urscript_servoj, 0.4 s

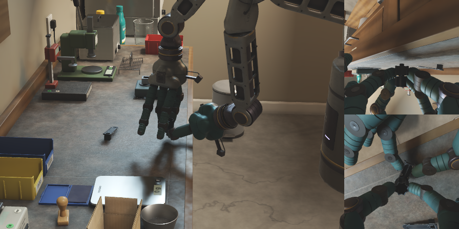R joints -33 64 -42 94 30 36 -82, 718 -110 78, 1 0 -100, 39 92 0, 26, tips 0 -29 231, 37 143 222, 0 26 234, -37 145 222. L joints -1 67 -6 122 146 58 69, 680 -73 45, 62 -60 -50, 70 71 1, 20, tips 0 26 231, 37 -124 232, 0 -23 234, -37 -124 232. Torso joints 230. Camera 656 1803 910, 2 -92 -39, -100 -3 2
servoj([-0.5756, 1.1126, -0.7334, 1.6429, 0.5153, 0.6367, -1.4292]) # right
rq_move(222) # right
set_thumb([0.000, -0.029, 0.231]) # right
set_index([0.037, 0.143, 0.222]) # right
set_middle([0.000, 0.026, 0.234]) # right
set_ring([-0.037, 0.145, 0.222]) # right
servoj([-0.0147, 1.1679, -0.1088, 2.1303, 2.5469, 1.0102, 1.2039]) # left
rq_move(229) # left
set_thumb([0.000, 0.026, 0.231]) # left
set_index([0.037, -0.124, 0.232]) # left
set_middle([0.000, -0.023, 0.234]) # left
set_ring([-0.037, -0.124, 0.232]) # left
set_torso([0.230])

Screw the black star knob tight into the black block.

servoj([-0.6525, 1.1829, -0.8631, 1.6462, 0.7117, 0.6964, -0.9553]) # right
rq_move(241) # right
set_thumb([0.000, -0.018, 0.228]) # right
set_index([0.037, 0.126, 0.232]) # right
set_middle([0.000, 0.008, 0.228]) # right
set_ring([-0.037, 0.142, 0.224]) # right
servoj([-0.0147, 1.1672, -0.1090, 2.1313, 2.5473, 1.0107, 1.2036]) # left
rq_move(249) # left
set_thumb([0.000, 0.019, 0.229]) # left
set_index([0.037, -0.123, 0.232]) # left
set_middle([0.000, -0.012, 0.230]) # left
